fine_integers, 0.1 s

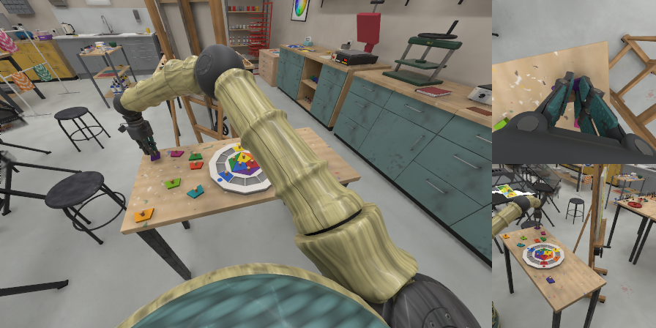R 881 179 851, 1 0 -100, 83 -56 1, 13. Base. Head -21 43. Camera 128 -30 1349, 68 -26 -68, -36 -93 0
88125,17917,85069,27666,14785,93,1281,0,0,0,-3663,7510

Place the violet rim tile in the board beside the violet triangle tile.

86128,15688,87396,27050,15946,49,14,-15,3,0,-3645,7512
